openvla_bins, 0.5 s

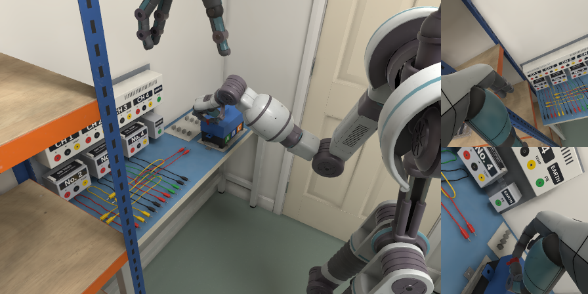R -52 -110 1375, 9 50 86, -90 -33 29, 1, tips 24 42 133, 28 70 135, 9 55 79. L -63 -197 617, -4 81 58, 96 19 -20, 119, tips 21 14 152, 30 -130 154, 6 -130 154. Base. Camera 1651, 4 -81 -58

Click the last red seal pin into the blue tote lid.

127 149 146 128 128 128 0 128 128 128 128 128 128 128 128 128 128 128 128 128 128 128 255 128 128 128 128 128 128 128 128 128 128 128 128
